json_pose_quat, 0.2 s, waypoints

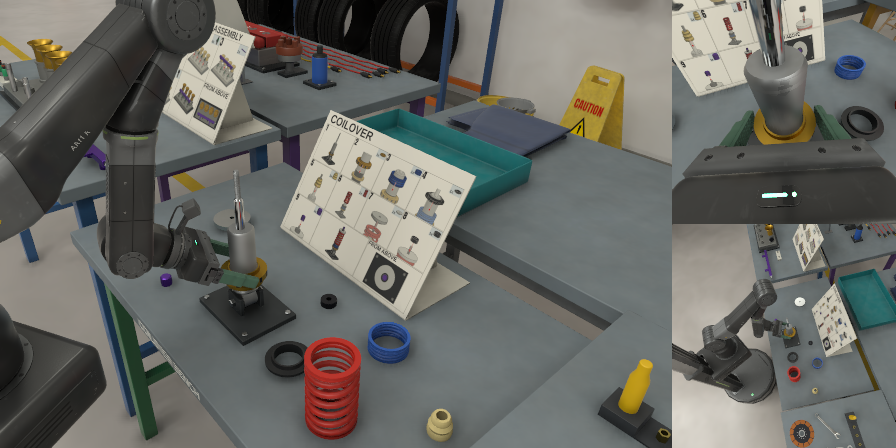R 473 -185 104, 60 -63 -50, -72 -69 0, 85. Base. Camera -267 -629 724, 80 29 -52, 35 -94 2
{"arm": {"position": [0.473, -0.185, 0.104], "rotation": [0.195, 0.796, -0.342, 0.460], "gripper": 0.085}, "base": [0.000, 0.000, 0.000]}

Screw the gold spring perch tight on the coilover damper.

{"arm": {"position": [0.473, -0.185, 0.105], "rotation": [0.232, 0.770, -0.394, 0.445], "gripper": 0.070}}
